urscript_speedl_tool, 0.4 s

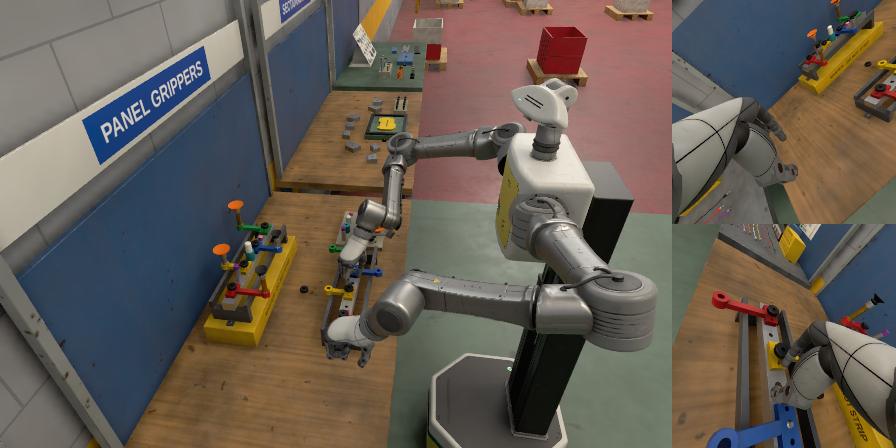R 10 1020 1100, -1 100 0, -68 -1 -73, 21, tips 14 25 134, 15 77 135, 7 47 79, -11 43 71. L -12 800 614, 0 100 0, 93 0 -38, 26, tips 14 -21 134, 16 -80 136, 7 -47 80, -11 -44 71. Base. Camera 1134, -3 58 81, 100 5 0

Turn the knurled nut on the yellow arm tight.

speedl(in_tool([0.047, 0.043, 0.001, 0.02, 0.00, -0.68]), a=5) # right
rq_move(208) # right
set_thumb([0.000, 0.000, 0.000]) # right
set_index([0.000, 0.001, 0.002]) # right
set_middle([0.000, 0.000, 0.000]) # right
set_ring([0.000, 0.000, 0.000]) # right
speedl(in_tool([-0.002, 0.002, 0.001, 0.00, 0.00, 0.00]), a=5) # left
rq_move(190) # left
set_thumb([0.000, 0.000, 0.000]) # left
set_index([0.000, 0.000, 0.000]) # left
set_middle([0.000, 0.000, 0.000]) # left
set_ring([0.000, 0.000, 0.000]) # left
set_base([0.000, 0.000, 0.000])
